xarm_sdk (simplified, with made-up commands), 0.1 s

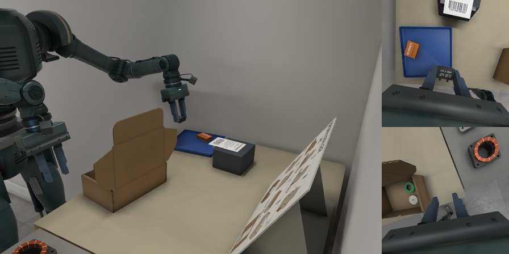R 376 -217 986, 26 -2 -96, -37 -92 -9, 34. L 534 305 979, 25 -9 -96, -33 -95 0, 37. Base. Camera 896 -818 1408, -25 89 -37, 96 28 3
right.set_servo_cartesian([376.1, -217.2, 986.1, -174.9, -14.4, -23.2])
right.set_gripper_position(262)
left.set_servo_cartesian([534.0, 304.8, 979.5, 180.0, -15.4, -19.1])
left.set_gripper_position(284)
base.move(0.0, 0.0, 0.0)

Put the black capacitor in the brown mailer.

right.set_servo_cartesian([376.1, -217.1, 986.2, -174.9, -14.4, -23.2])
left.set_servo_cartesian([533.1, 249.4, 979.6, 180.0, -15.4, -19.4])
left.set_gripper_position(1)
base.move(-0.1, 0.1, 0.0)
